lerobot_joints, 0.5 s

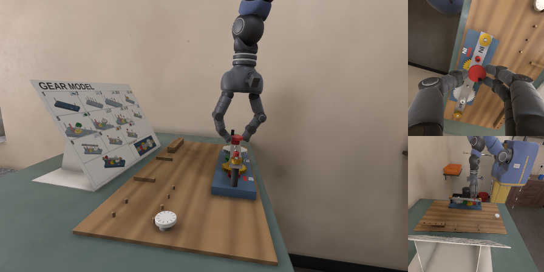R joints -4 127 -16 130 -51 16 122, 468 -576 152, 0 0 -100, 99 17 0, 32, tips 0 -27 176, 15 28 178, -15 26 178. Torso joints 603. Base. Camera 543 -32 272, 3 -97 -24, -100 -4 6
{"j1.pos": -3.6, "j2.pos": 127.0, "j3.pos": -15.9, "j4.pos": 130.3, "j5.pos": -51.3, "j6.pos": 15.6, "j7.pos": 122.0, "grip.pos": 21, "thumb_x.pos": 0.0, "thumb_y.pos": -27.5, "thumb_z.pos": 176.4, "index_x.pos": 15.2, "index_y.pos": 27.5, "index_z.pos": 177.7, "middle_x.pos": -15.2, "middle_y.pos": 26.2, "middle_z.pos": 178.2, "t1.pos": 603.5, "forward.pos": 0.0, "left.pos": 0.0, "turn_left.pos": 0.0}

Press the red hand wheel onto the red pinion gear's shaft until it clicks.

{"j1.pos": -4.5, "j2.pos": 126.8, "j3.pos": -14.8, "j4.pos": 131.2, "j5.pos": -51.3, "j6.pos": 14.8, "j7.pos": 123.3, "grip.pos": 11, "thumb_x.pos": 0.0, "thumb_y.pos": -23.7, "thumb_z.pos": 175.1, "index_x.pos": 15.2, "index_y.pos": 24.3, "index_z.pos": 177.0, "middle_x.pos": -15.2, "middle_y.pos": 22.9, "middle_z.pos": 177.4, "t1.pos": 603.5, "forward.pos": 0.1, "left.pos": 0.0, "turn_left.pos": 0.0}
